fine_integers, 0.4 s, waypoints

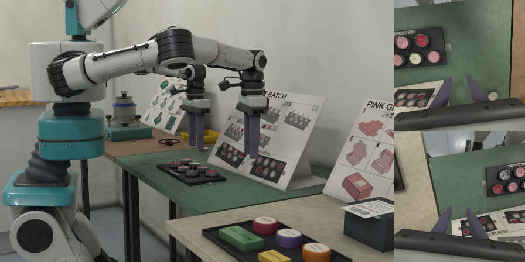R 546 -219 917, 0 0 -100, 0 100 0, 46. L 458 202 860, 0 -1 -100, -34 94 -1, 46. Base. Camera 146 -1644 1242, 17 97 -18, 99 -17 -1
54609,-21945,91669,29,-31405,-5,4570,45813,20223,86001,5446,-30934,111,4628,0,0,0

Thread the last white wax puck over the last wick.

54583,-21961,91683,35,-31397,-17,4570,50324,31820,85614,5472,-30972,39,4628,1,3,1
